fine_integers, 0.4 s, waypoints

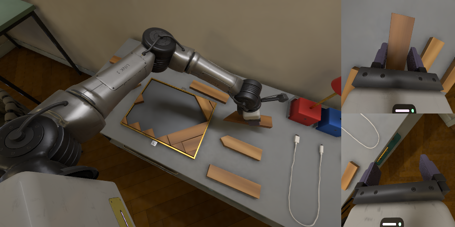R 416 -386 166, 48 -7 -88, -16 -99 0, 94. L 633 79 83, 37 -37 -85, -71 -70 0, 48. Base. Head 56 63. Camera 196 51 651, 25 37 -89, 83 -56 0
41582,-38571,16634,29979,-2477,7715,9400,63268,7855,8272,26169,-10915,7499,4812,0,0,0,9743,11061

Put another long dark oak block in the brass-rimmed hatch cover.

41500,-38461,16535,30001,-2392,7695,9400,56604,16776,8955,22109,-16342,6291,3982,49,21,4,9675,11060
